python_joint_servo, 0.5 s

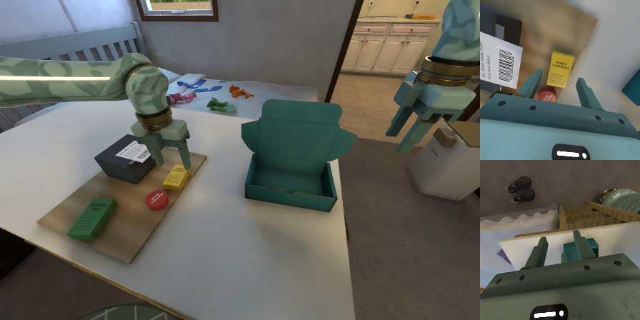R joints 135 32 -109 74 -106 115 -91, 630 -252 159, -1 0 -100, -100 -2 1, 50. L joints 135 55 -117 109 -105 96 -155, 528 262 71, 1 0 -100, 8 -100 0, 67. Torso joints 171. Base. Head 14 42. Camera 240 -1 390, 71 20 -67, 25 -97 -2
right.servo_j([2.351, 0.563, -1.908, 1.287, -1.849, 2.004, -1.588])
right.gripper.move(0.050)
left.servo_j([2.358, 0.959, -2.039, 1.908, -1.838, 1.681, -2.709])
left.gripper.move(0.067)
torso.move(0.171)
base.move(0.000, 0.000, 0.000)
head.move(0.250, 0.732)

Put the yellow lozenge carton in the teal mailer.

right.servo_j([2.350, 0.563, -1.908, 1.288, -1.848, 2.003, -1.587])
left.servo_j([2.269, 0.963, -2.049, 1.929, -1.879, 1.593, -2.644])
left.gripper.move(0.063)
